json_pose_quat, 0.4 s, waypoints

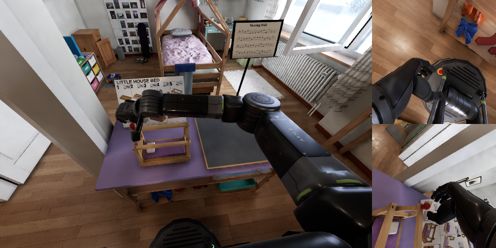R 503 163 1025, 41 9 -91, 30 92 23, 36, tips 14 21 124, 21 72 125, 4 72 125, -12 74 121, -28 75 109. L 68 259 510, -6 -76 -65, -42 -57 71, 60, tips 15 -9 124, 21 -84 126, 4 -84 125, -12 -85 122, -28 -87 109. Base. Head -8 46. Camera 74 -10 1436, 68 -10 -73, -14 -99 0
{"right": {"position": [0.503, 0.163, 1.025], "rotation": [0.199, 0.176, 0.960, 0.084], "gripper": 0.036, "thumb": [0.014, 0.021, 0.124], "index": [0.021, 0.072, 0.125], "middle": [0.004, 0.072, 0.125], "ring": [-0.012, 0.074, 0.121], "little": [-0.028, 0.075, 0.109]}, "left": {"position": [0.068, 0.259, 0.510], "rotation": [0.416, 0.883, -0.211, 0.063], "gripper": 0.060, "thumb": [0.015, -0.009, 0.124], "index": [0.021, -0.084, 0.126], "middle": [0.004, -0.084, 0.125], "ring": [-0.012, -0.085, 0.122], "little": [-0.028, -0.087, 0.109]}, "base": [0.000, 0.000, 0.000], "head": [-0.139, 0.802]}

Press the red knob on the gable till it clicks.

{"right": {"position": [0.502, 0.165, 1.034], "rotation": [0.087, 0.179, 0.979, 0.037], "thumb": [0.014, 0.021, 0.123], "index": [0.021, 0.073, 0.126]}}
